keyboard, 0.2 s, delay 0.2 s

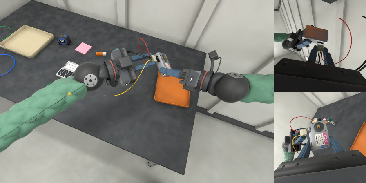R 137 409 333, -77 34 54, 61 61 50, 60. L 64 365 341, 91 3 41, -38 -33 87, 22. Camera 1473, 5 86 50, 100 -6 0

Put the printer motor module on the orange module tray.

R> x10 L> d3 f2 w2 x22
